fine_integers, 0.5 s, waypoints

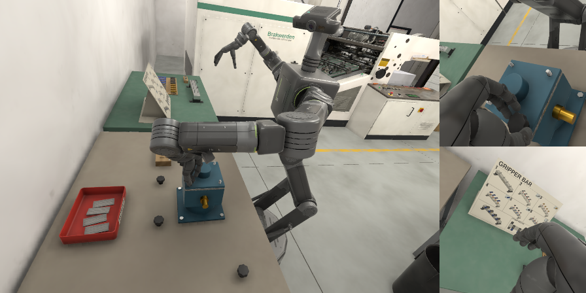R 331 -384 366, 0 0 -100, 100 0 0, 96, tips 15 -12 123, 21 106 124, 4 106 125, -13 107 122, -28 104 102. L 419 438 186, 0 -1 -100, 37 93 -1, 27, tips 25 -26 123, 24 -70 125, 4 -67 124, -11 -43 56, -22 -42 51. Base. Camera 374 945 641, -5 -84 -54, -99 -2 13
33147,-38399,36581,-22214,-22212,28,9600,1496,-1205,12306,2111,10565,12424,395,10632,12533,-1254,10668,12163,-2815,10435,10223,41931,43817,18639,5853,30859,-93,2713,2505,-2615,12350,2377,-6981,12518,427,-6677,12431,-1052,-4296,5582,-2204,-4212,5099,0,0,0

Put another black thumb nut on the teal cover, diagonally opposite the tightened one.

33217,-38479,36537,-22217,-22216,25,9600,1492,-1201,12307,2112,10562,12425,393,10631,12533,-1256,10666,12164,-2816,10434,10224,44675,40802,22385,-1961,31357,68,4283,1588,-1747,12401,2376,-7562,12519,550,-7513,12454,-935,-3917,6358,-2099,-3940,5822,0,-4,-1
